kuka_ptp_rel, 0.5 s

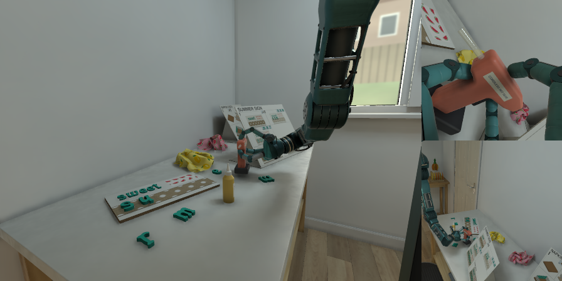R joints 76 16 58 62 -113 -48, 390 -262 118, 99 15 -1, 14 -87 47, 48, tips 0 -32 139, 28 16 142, -29 16 143. Torso joints 743. Base. Camera 110 451 287, 49 -85 -19, -87 -49 -3

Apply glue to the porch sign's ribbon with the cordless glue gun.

PTP_REL {A1 -16.11, A2 -15.94, A3 36.12, A4 -2.11, A5 11.09, A6 30.12}
GRIP(32.9)
SET_thumb({thumb_x 0.0, thumb_y 1.1, thumb_z -1.0})
SET_index({index_x 1.6, index_y -0.2, index_z 0.0})
SET_middle({middle_x -1.1, middle_y -1.0, middle_z 0.2})
